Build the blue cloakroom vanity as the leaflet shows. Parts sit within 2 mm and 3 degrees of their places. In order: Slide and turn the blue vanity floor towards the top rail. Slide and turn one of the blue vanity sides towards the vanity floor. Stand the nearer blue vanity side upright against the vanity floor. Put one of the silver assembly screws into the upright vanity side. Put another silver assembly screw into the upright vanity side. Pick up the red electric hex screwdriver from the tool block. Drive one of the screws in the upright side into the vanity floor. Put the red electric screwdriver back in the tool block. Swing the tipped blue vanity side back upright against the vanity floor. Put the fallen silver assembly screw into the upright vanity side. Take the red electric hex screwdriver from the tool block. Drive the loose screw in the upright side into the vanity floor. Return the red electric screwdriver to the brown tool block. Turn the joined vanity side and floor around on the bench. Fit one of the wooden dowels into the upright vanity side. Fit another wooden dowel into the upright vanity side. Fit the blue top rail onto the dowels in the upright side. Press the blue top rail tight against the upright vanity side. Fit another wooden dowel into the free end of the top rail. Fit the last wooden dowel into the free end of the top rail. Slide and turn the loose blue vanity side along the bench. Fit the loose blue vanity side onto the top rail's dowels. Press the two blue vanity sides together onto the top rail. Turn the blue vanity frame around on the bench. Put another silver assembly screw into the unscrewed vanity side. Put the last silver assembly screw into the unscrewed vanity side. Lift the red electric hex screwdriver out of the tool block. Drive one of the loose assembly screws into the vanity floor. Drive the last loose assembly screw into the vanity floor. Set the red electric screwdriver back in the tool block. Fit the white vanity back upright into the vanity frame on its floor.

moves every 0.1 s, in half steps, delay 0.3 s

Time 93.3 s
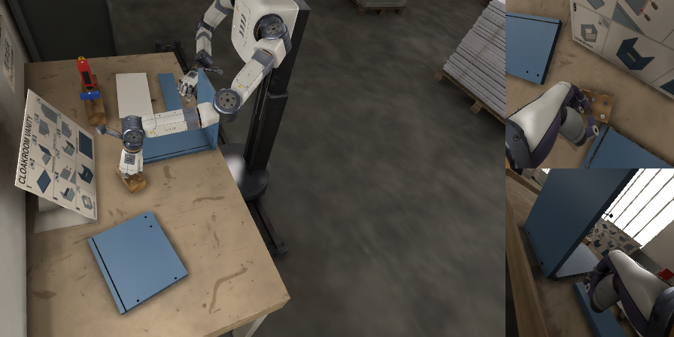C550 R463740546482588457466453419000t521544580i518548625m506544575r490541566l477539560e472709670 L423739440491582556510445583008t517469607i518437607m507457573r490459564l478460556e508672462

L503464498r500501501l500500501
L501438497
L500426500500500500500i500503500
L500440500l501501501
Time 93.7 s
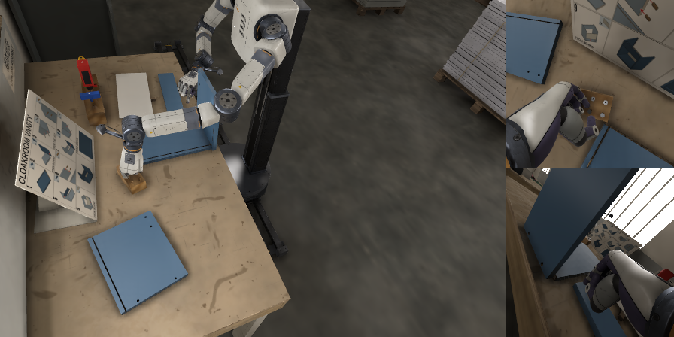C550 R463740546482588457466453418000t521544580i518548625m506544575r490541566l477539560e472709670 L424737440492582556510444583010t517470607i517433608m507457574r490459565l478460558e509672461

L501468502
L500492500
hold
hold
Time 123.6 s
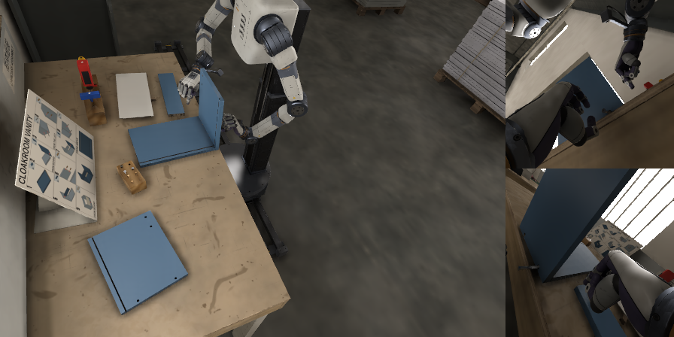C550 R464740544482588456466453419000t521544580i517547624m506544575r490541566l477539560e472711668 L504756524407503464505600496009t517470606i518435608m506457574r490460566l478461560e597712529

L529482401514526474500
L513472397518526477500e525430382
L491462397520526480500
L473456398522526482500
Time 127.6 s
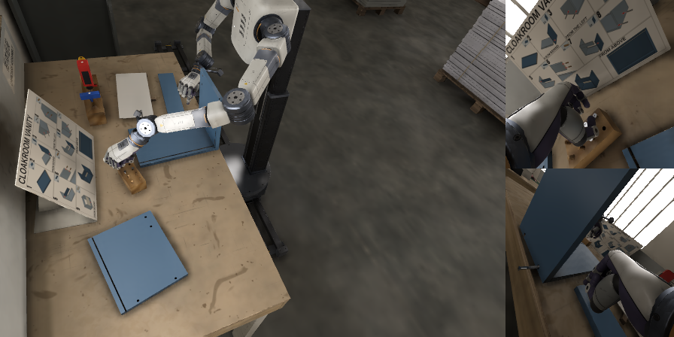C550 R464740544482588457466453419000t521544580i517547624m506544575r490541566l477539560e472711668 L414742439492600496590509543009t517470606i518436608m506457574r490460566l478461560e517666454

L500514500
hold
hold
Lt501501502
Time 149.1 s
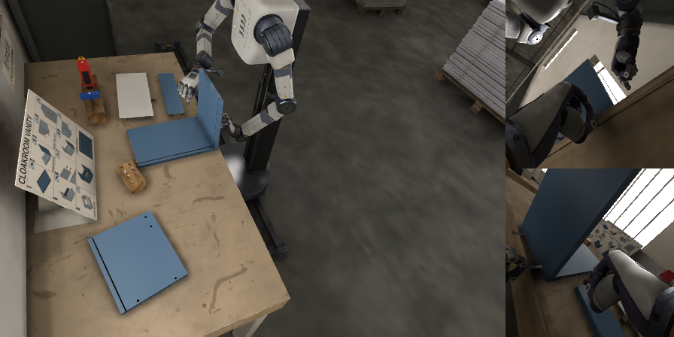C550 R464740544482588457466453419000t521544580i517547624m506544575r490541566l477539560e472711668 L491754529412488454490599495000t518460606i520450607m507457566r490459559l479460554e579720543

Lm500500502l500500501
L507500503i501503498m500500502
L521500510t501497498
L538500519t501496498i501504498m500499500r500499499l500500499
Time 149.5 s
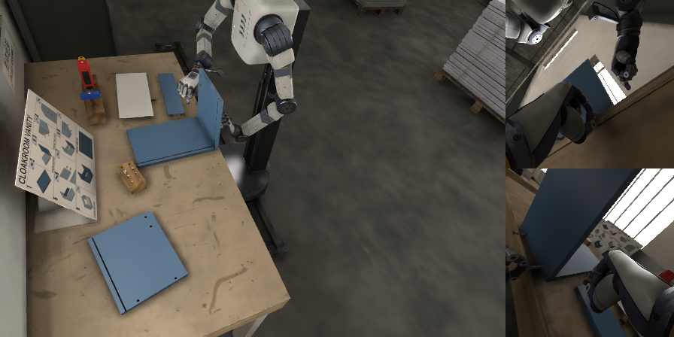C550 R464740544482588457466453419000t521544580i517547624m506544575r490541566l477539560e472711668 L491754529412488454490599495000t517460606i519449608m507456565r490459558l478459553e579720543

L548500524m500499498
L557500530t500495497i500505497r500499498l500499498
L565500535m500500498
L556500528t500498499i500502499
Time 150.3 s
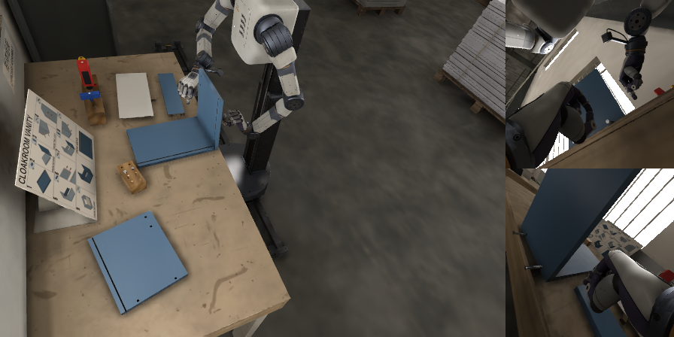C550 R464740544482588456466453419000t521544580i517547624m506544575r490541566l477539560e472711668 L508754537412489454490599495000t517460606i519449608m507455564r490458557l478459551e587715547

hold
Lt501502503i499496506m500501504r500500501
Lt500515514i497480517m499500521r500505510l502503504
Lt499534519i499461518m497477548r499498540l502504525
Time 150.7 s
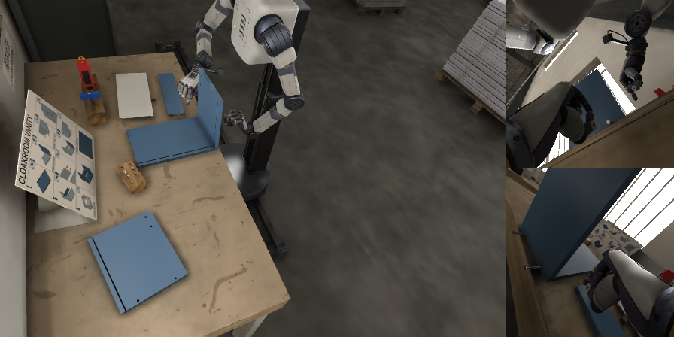C550 R464740544482588457466453419000t521544580i517547624m506544575r490541566l477539560e472711668 L508754537412488454490599495000t517461606i519449607m507456567r490458560l479460554e587715547

Lt498543513i501457509m496451552r495457560l499484548
Lt499532503i503468499m497446532r499432547l492448546
Lt499518498i504484497m500465509r498440518l491435521
Lt499509498m501483500l495456500
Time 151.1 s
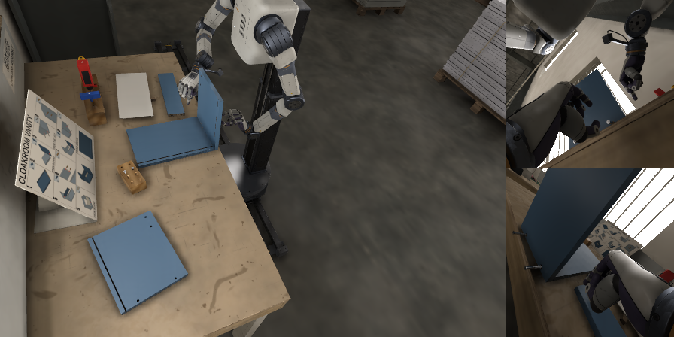C550 R464740544482588457466453419000t521544580i517547624m506544575r490541566l477539560e472711668 L508754537412488454490599495055t516493626i517410627m504436616r489454604l480463583e587715547

Lm501489500r500491498l499482494
Ll500493496
B500499500
Lr500499500 B500494500
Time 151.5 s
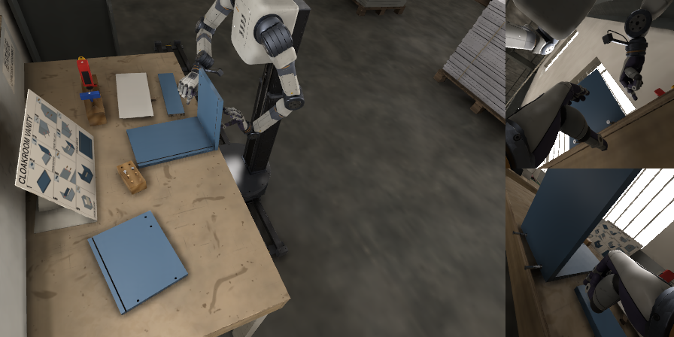C550 R464740544482588457466453419000t521544580i517547624m506544575r490541566l477539560e472711668 L508754537412488454490599495096t515512623i521394624m504398626r487395622l472400605e587715547

B501486501
B501475502
B501465503
B502456503
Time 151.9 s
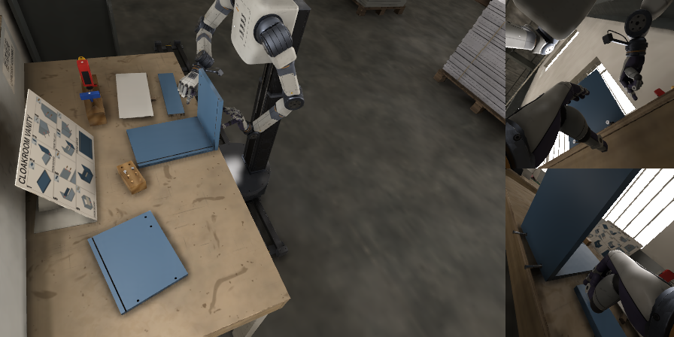C550 R463740546482588457466453418000t521544580i517547624m506544575r490541566l477539560e471711670 L507754539412488454489599495096t515513623i521394624m504394626r487393622l472399604e586715549

B502449504
B502442504
B502437504
B502433505
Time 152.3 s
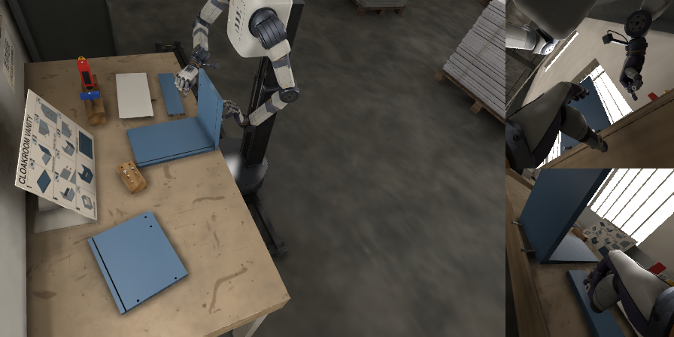C550 R457740561482588456467453418000t521544580i517547624m506544575r490541566l477539560e464711685 L500754555413488453490599495096t515513623i521394624m504394626r487393622l472399604e580715565

B502431505
B502429505
B501429505
B501431505
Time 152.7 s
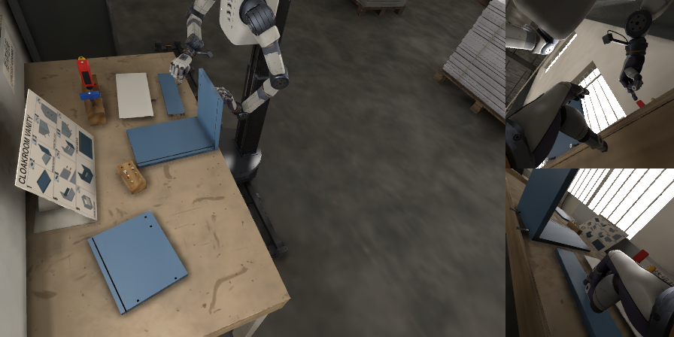C550 R446740586483588456468453418000t521544580i517547624m506544575r490541566l477539560e451711710 L490754580413488452490599495096t515513623i521394624m504394626r487393622l472399604e569715592

B501435505
B501441504
B500447504
B500453503
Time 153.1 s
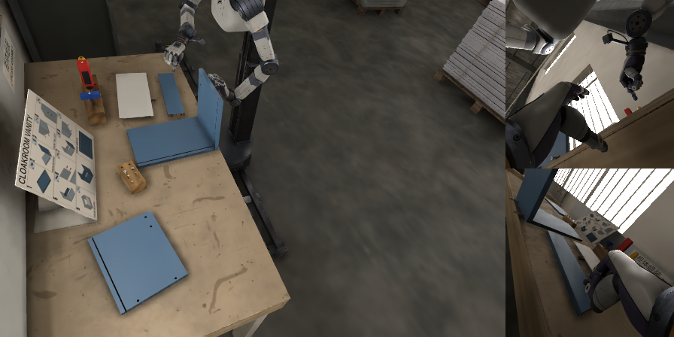C550 R435740612484588456469453417000t521544580i517547624m506544575r490541566l477539560e439711736 L479754607414488450490599494096t515513623i521394624m504394626r487393622l472399604e558715619

B500461503
B500471502
B500480501
B500490501
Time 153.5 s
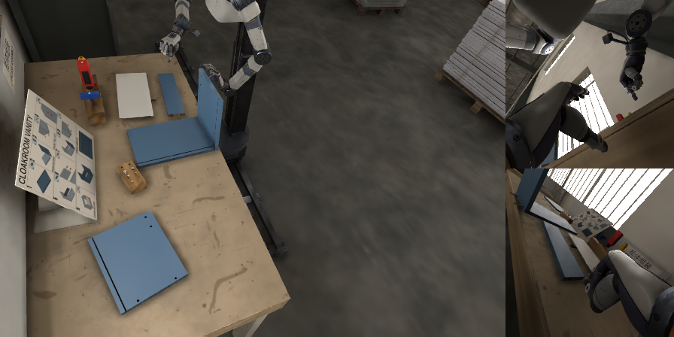C550 R428740630484588455470453417000t521544580i517547624m506544575r490541566l477539560e430711753 L471754625415488449490599494096t515513623i521394624m504394626r487393622l472399604e550715638

hold
hold
hold
hold
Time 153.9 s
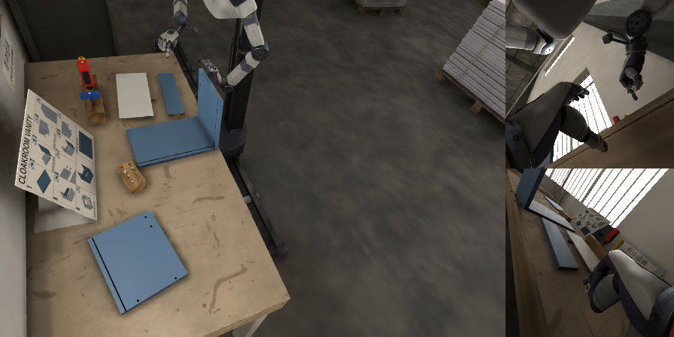C550 R425740634484588455470453417000t521544580i517547624m506544575r490541566l477539560e427711758 L469754630415488449490599494096t515513623i521394624m504394626r487393622l472399604e548715643

hold
L488488489495500496500t500492501i500512501m500508499r500509500l500508504
L473476472487500491500t500488501i500516501m500512499r500512500l500510504
L456458452478500483500t500485501m500512500r500512500l500505502e536492449
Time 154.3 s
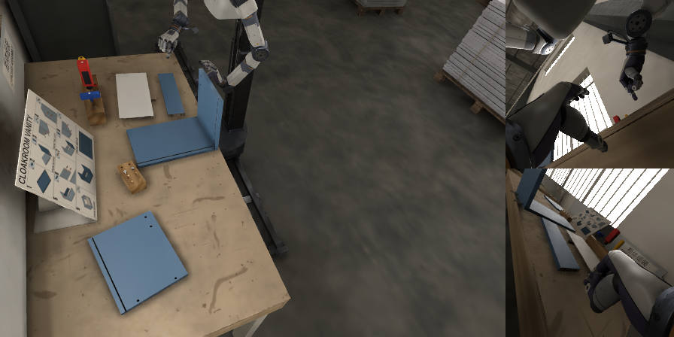C550 R426740634484588456470453417000t521544580i517547624m506544575r490541566l477539560e427711758 L470754630415488449490599494096t515513623i521394624m504394626r487393622l472399604e548715643

L443448439473500479500t500494500m500506500r500505500l500502501e542490414
L436442436471500476500t500495500m500505500r500505500l500501501e540488403
L433444436470498474500t500495500i500503500m500502500r500504500e532488423
L433444436470498474500t500498500i500501500m500503500
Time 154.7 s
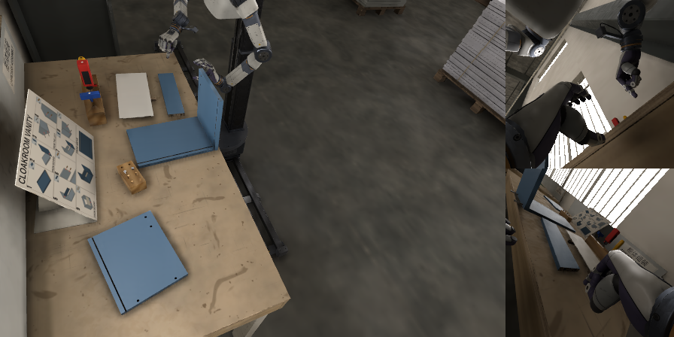C550 R426740634484588456470453417000t521544580i517547624m506544575r490541566l477539560e427710758 L461747621414490451499598481075t515498624i521410625m504407625r488406622l472407608e555714634

L434448437470498474500
L433452436471498473500i500499500
L432456434473498472500
L431460432475498471500
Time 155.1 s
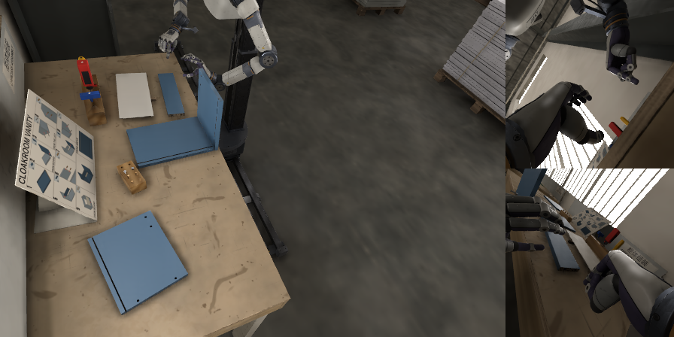C550 R426740634484588456470453417000t521544580i517547624m506544575r490541566l477539560e427711758 L448736609413495451516591461069t515495624i521412625m504410625r488410622l472409608e559712621

L429464433474498469500
L428470435474496469500
L426472436475496471500
L422476433475498471500
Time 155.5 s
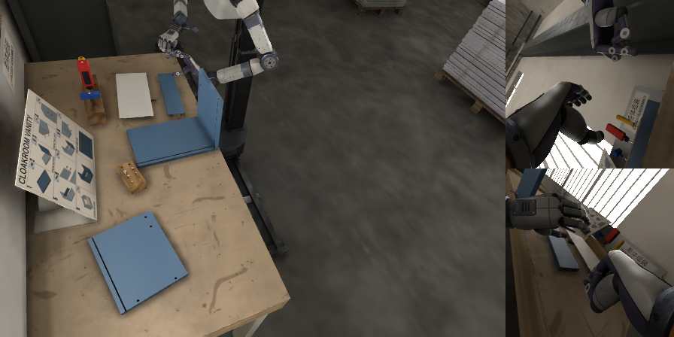C550 R426740634484588456470453417000t521544580i517547624m506544575r490541566l477539560e427711758 L434728596413503450534577446070t515496624i521411625m504411625r488410622l472409608e559711611

L419478433475498468500
L417482429474498469500
L418484431473500472500
L416488430472500475500
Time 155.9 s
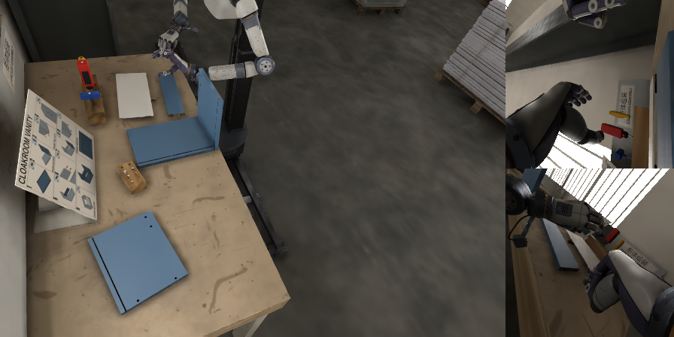C550 R426740634484588456470453417000t521544580i517547624m506544575r490541566l477539560e427711758 L418724583416511447549557434070t515496624i521411625m504411625r488410622l472409608e550713600

L411488431472502478500
L409490432473502479500
L411490431471502480500
L412494433469502482500
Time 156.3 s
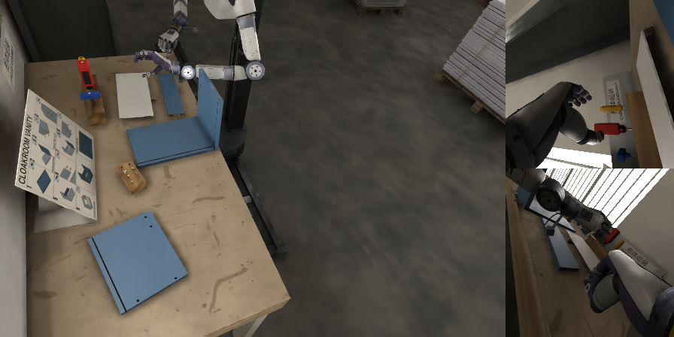C550 R426740634484588456470453417000t521544580i517547624m506544575r490541566l477539560e427711758 L401721569418515445557534425070t515496624i521411625m504411625r488410622l472409608e536711582

L412494433469502484500
L411494434468502487500
L413494434469504489500
L428494446475504490500
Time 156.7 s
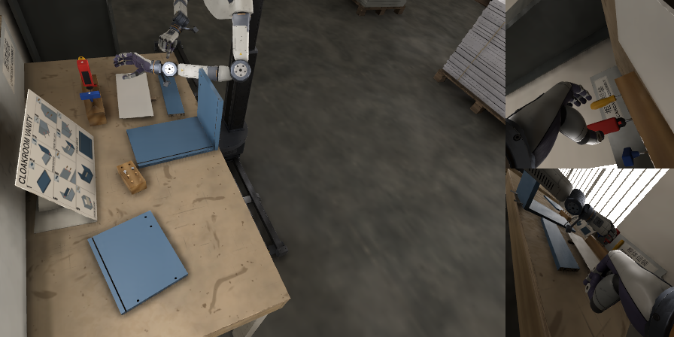C550 R426740634484588456470453417000t521544580i517547624m506544575r490541566l477539560e427711758 L383719556419513443559510420070t515496624i521411625m504411625r488410622l472409608e517703565

L449494461481502493500
L474496481
L492498495496500498500
hold
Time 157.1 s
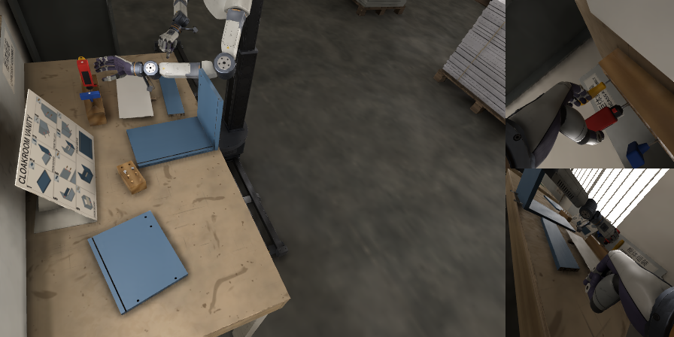C550 R426740634484588456470453417000t521544580i517547624m506544575r490541566l477539560e427711758 L368718544419507442557491419070t515496624i521411625m504411625r488410622l472409608e501693557

hold
hold
L481502486
L465502470503500501500
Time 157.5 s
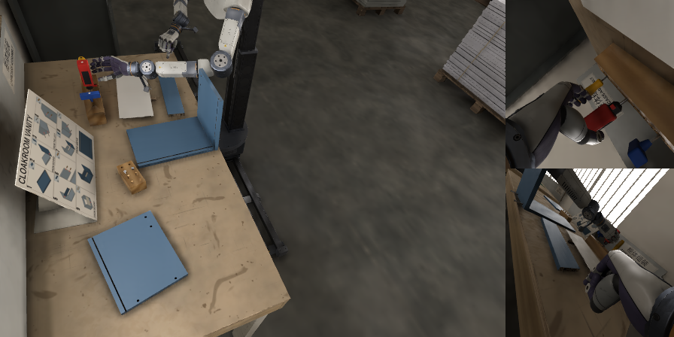C550 R426740634484588456470453417000t521544580i517547624m506544575r490541566l477539560e427711758 L367718544419507442557489419070t515496624i521411625m504411625r488410622l472409608e499692557

L455500462
L457500466
L458498467
L460500471
L461500472
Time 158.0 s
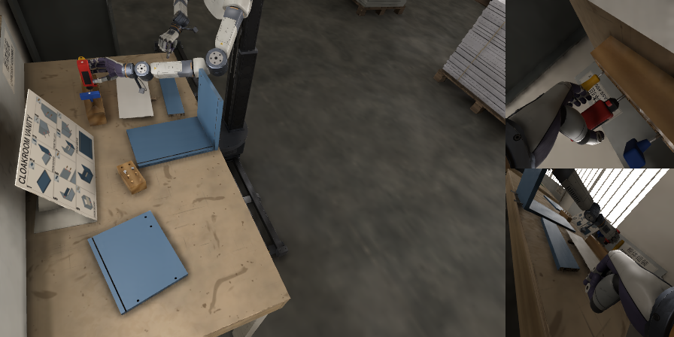C550 R426740634484588456470453417000t521544580i517547624m506544575r490541566l477539560e427711758 L360718538419507442557490419070t515496624i521411625m504411625r488410622l472409608e490689557

L465500475
L477500482
hold
L500500500
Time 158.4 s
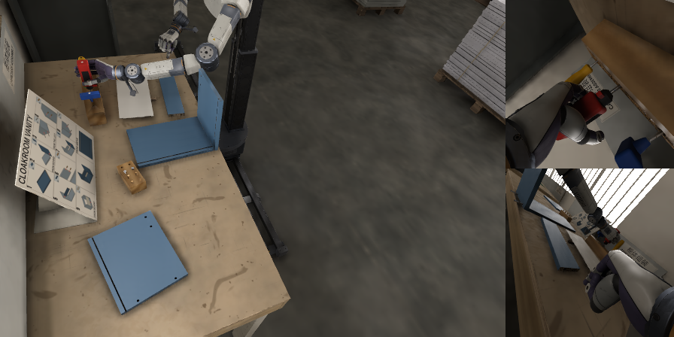C550 R426740634484588456470453417000t521544580i517547624m506544575r490541566l477539560e427711758 L352718532419507442557490419070t515496624i521411625m504411625r488410622l472409608e480686558

hold
L500500500
Lt500494500i500506500m500505500r500505500l500506501
hold
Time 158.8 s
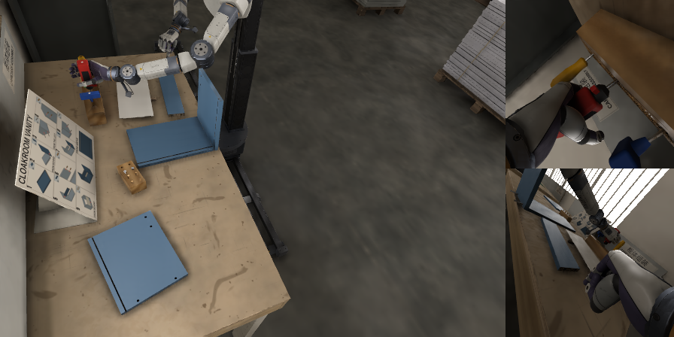C550 R426740634484588456470453417000t521544580i517547624m506544575r490541566l477539560e427711758 L350718531419507442557490419070t515496624i521411625m504411625r488410622l472409608e478685559

Lt500495500i500506500m500505500r500505500l500505500
Lt500495500i500505500m500505500r500505500l500504500
Lt499495500i500505500m500505500r500505500l500504500
Li500505500m500505500r500505500l500504500
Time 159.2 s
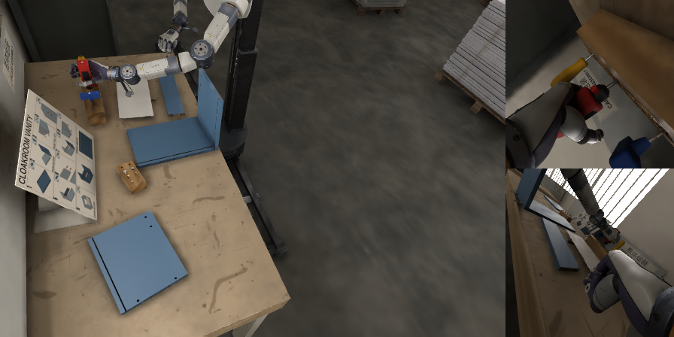C550 R426740634484588456470453417000t521544580i517547624m506544575r490541566l477539560e427711758 L350718531419508442557490419060t515491624i521416625m504415625r488414622l472415610e478685559

Lt500496500i500505500m500505500r500505500l500504500
Lt500496500i500505500m500505500r500505500l500504500
Lt500496500i500505500m500505500r500505500l500504500
Lt500496500i500505500m500505500r500505500l500504500
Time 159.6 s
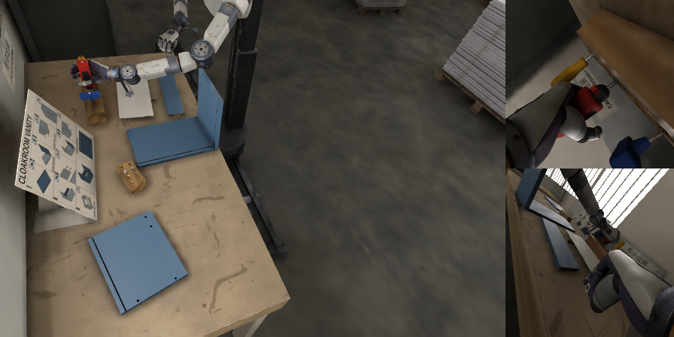C550 R426740634484588456470453417000t521544580i517547624m506544575r490541566l477539560e427711758 L350718531419507442557490419049t515486624i521422625m504421625r488420622l472420609e478685559

Lt500496500i500504500m500505500r500505500l500504500
Lt500496500i500504500m500505500r500505500l500504500
Lt500496500i500504500m500505500r500505500l500504500
Lt500496500i500504500m500505500r500505500l500505500
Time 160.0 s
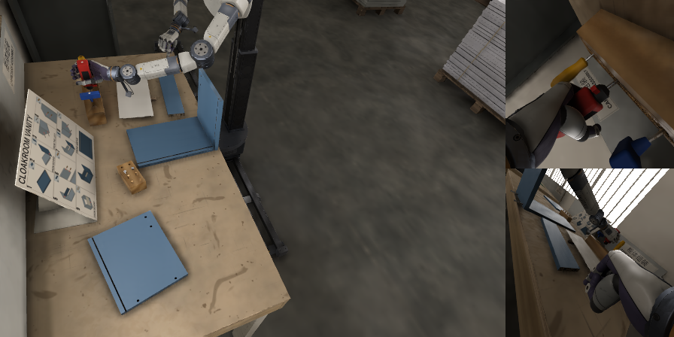C550 R426740634484588456470453417000t521544580i517547624m506544575r490541566l477539560e427711758 L350718531419507442557490419038t515481624i521429625m504428625r488427622l472425609e478685559

Lt500496500i500504500m500505500r500505500l500505500
Lt500496500i500504500m500505500r500505500l500505500
Lt500496500i500499500m500505500r500505500l500506500
Lt500495500i500499500m500505500r500505500l500506500
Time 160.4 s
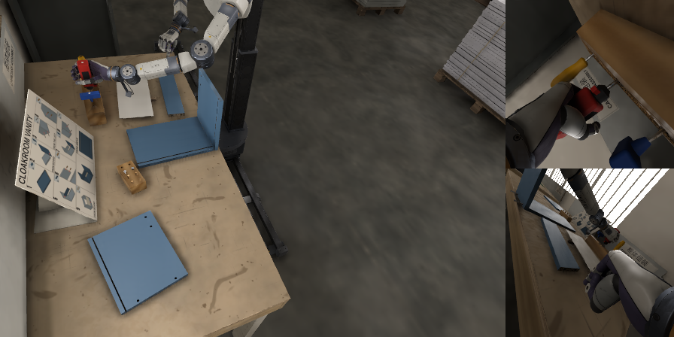C550 R426740634484588456470453417000t521544580i517547624m506544575r490541566l477539560e427711758 L350718531419507442557490419027t515476624i521434625m504434625r488433622l472431609e478685559

Lt499500500m500505500r500505500l500506500
Lt500501500m500505500r500505500l501501500
Lm500505500r500505500
Lm500505500r500505500
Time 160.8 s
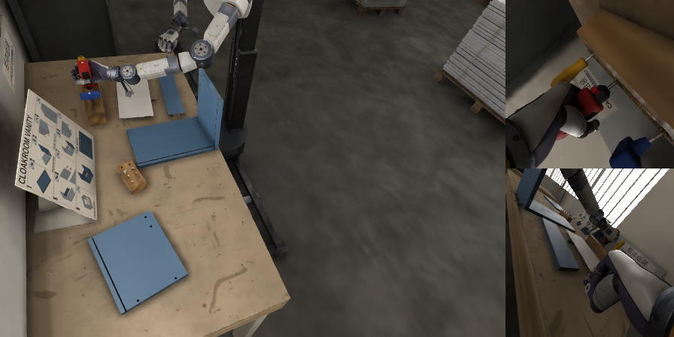C550 R426740634484588456470453417000t521544580i517547624m506544575r490541566l477539560e427711758 L350718531419508442557490419020t515472624i521434625m504440625r488440622l472437610e478685559

Lm500505500r500505500
Lt500492498i500503499m500501499r500499500l500501500
Lt502479494i499510497m500502497r500498500l500502499
Lt503469488i499515495m500505496
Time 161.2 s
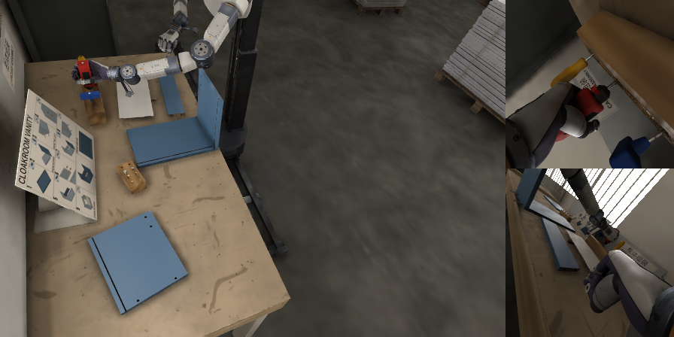C550 R426740634484588456470453417000t521544580i517547624m506544575r490541566l477539560e427711758 L350718531419508442557490419018t515473624i521434625m504447625r488446622l473437610e478685559

Lt503472488i499514495l500503499
Lt503476490i500513496
hold
Lt502478491l501504500
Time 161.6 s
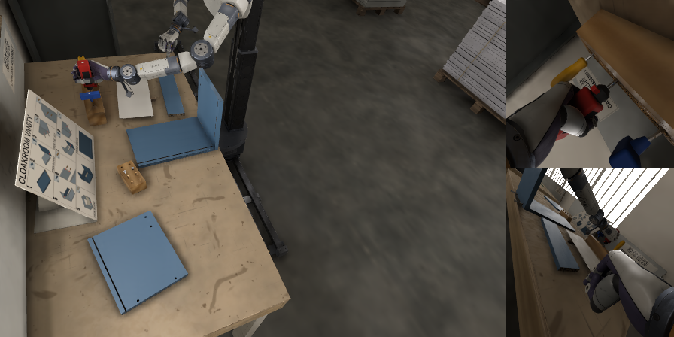C550 R426740634484588456470453417000t521544580i517547624m506544575r490541566l477539560e427711758 L350718531419507442557490419003t516463621i520439623m504451622r488445622l472437609e478685559

Lt502477490
L501498502
L501490502
L501478502
L498458501
L499444503
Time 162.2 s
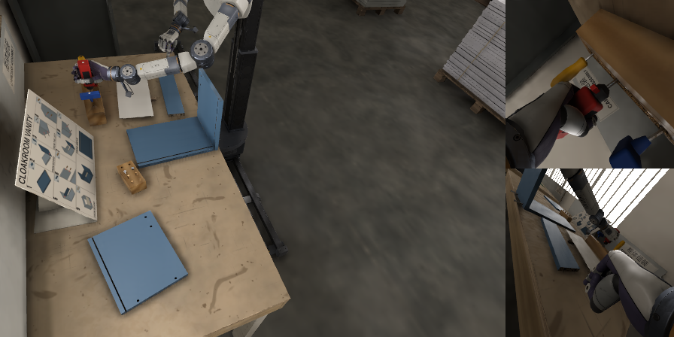C550 R426740634484588456470453417000t521544580i517547624m506544575r490541566l477539560e427711758 L350718531419507442557490419002t516463622i521439623m504453621r488445622l473437609e478685558

L501434502
L502436503
L505432504
L513432509
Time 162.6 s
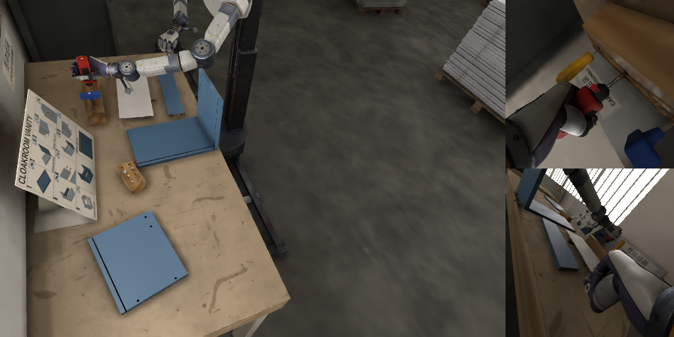C550 R426740634484588456470453417000t521544580i517547624m506544575r490541566l477539560e427711758 L350710531419507442557490419002t516463622i521439623m504453621r488445622l473437609e480680555

L532422520512494500500
L553422531520488502500t500478491m501502499l500505499
L567424538527482502500
L571428538530478502500e568506488
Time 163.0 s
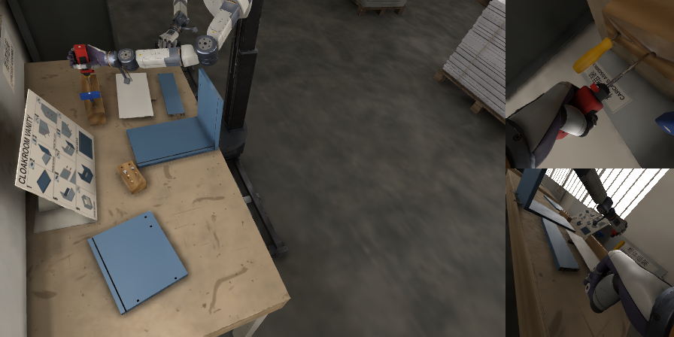C550 R425740634484588456470453417000t521544580i517547624m506544575r490541566l477539560e427711758 L352697532419507442557490419002t517463622i521439623m504453621r488445622l473438609e486672549

L567428535530476507500e561524499
L565432535528476511500e549534507
L561430532526474514500e540534510
L559430534523474518500e528530511
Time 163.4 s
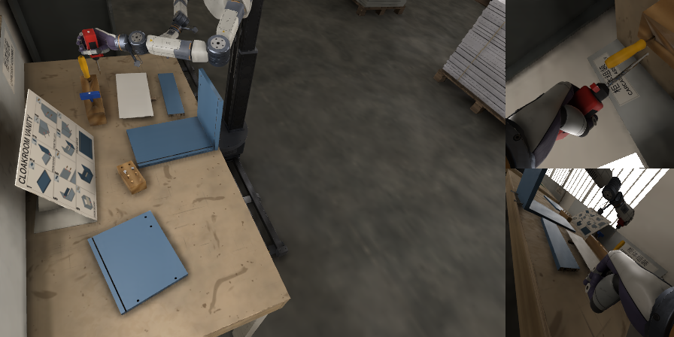C550 R426740634484588456470453417000t521544580i517547624m506544575r490541566l477539560e427711758 L365682539427518434568506427002t517463622i521439623m505454621r488445622l473439609e499672545

L562426541522476517500e520522509
L563426550520476513500e510514505
L564426556520478509500t498478491l501504499
L565426561519482504500
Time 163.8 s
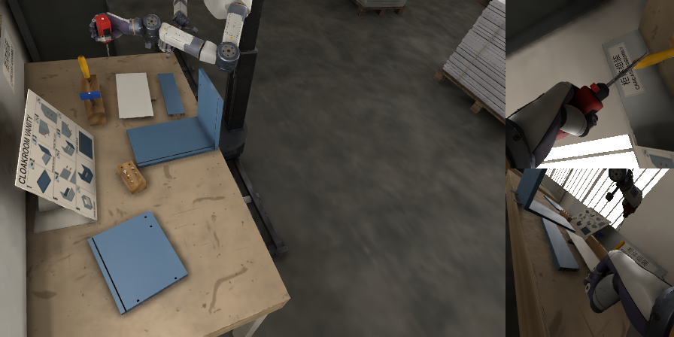C550 R426740634484588456470453417000t521544580i517547624m506544575r490541566l477539560e427711758 L378669545437523426577525442002t517463622i521439623m505454621r488445622l473439609e506678547

L566430563517484501500
L565434561515484498500
L554446551512488497500
L539458539511492498500
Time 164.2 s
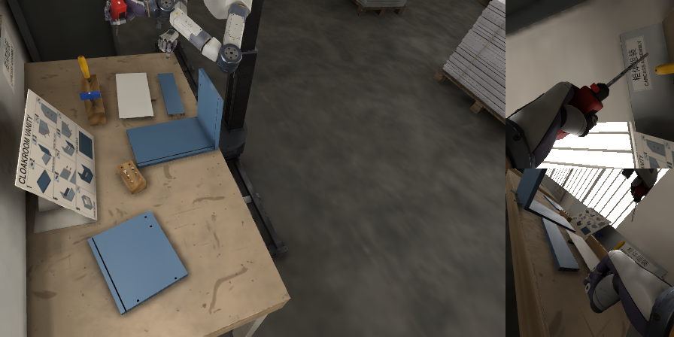C550 R426740634484588456470453417000t521544580i517547624m506544575r490541566l477539560e427710758 L392655556446531422583536457002t517463622i521439623m505454621r488445622l473440609e505677547

L520478520
hold
hold
hold
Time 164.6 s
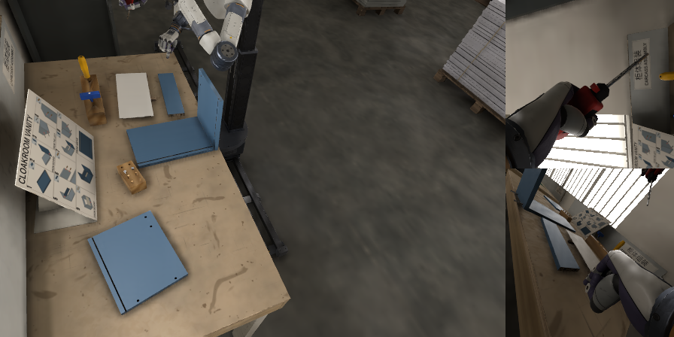C550 R426740634484588456470453417000t521544580i517547624m506544575r490541566l477539560e427710758 L402645565452538421586539466002t517463622i521439623m505454621r488445622l473440609e499676547

hold
B500501501
B500503506
B500507517
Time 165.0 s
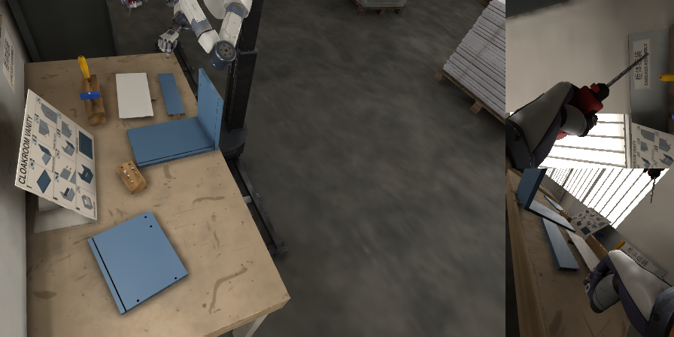C550 R426740634484588456470453417000t521544580i517547624m506544575r490541566l477539560e427710758 L403645565452538421586538467002t517463622i521439623m505454621r488445622l473440609e499676547

L502500499502498499500 B500512531
B500517544
L504500495 B501521555
B503525563
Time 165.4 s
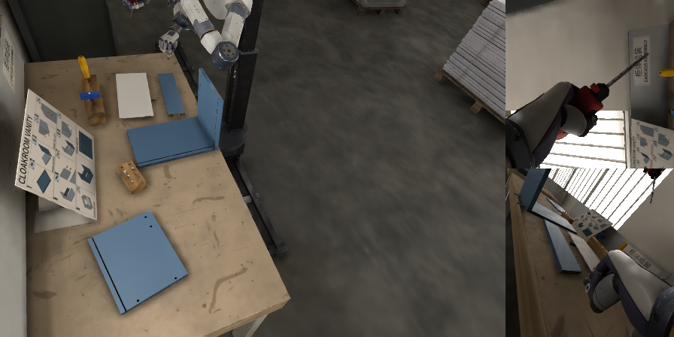C550 R429740628486588455474453416000t521544580i517547624m506544575r490541566l477539560e425710752 L409645559456538418588538471002t517463622i521439623m505454621r488445622l473440609e506676545

Lt497478492i500512497l501503499 B504528571
B505530575
B507531579
Lt499477490i499511496l501502500 B509531579
